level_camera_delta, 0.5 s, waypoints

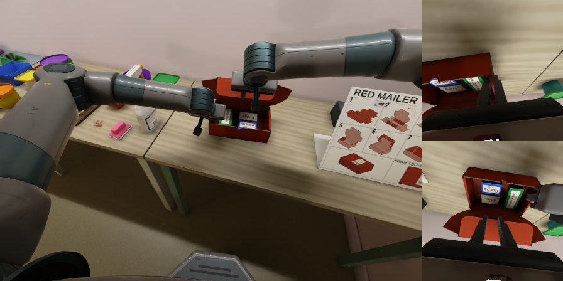R 142 388 544, 12 79 60, -98 0 20, 30. L 3 511 567, 12 79 61, -98 0 19, 8. Base. Camera 1351, 0 76 65, 100 0 0

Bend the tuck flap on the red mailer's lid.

R541415465490467498514 L498488492499501500526
